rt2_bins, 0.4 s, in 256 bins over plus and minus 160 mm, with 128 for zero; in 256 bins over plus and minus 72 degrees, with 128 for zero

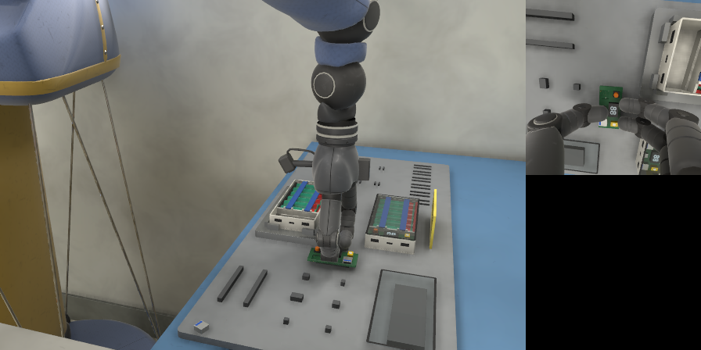R 716 -316 28, 3 -5 -100, 9 100 -5, 15, tips 0 -19 159, 15 18 160, -15 18 160. Base. Camera 739 -1048 433, -17 92 -36, 98 18 0

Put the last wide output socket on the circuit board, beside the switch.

0 121 119 140 129 128 125 231 128 128 128 128 128 128 128 128 128 128 128 128
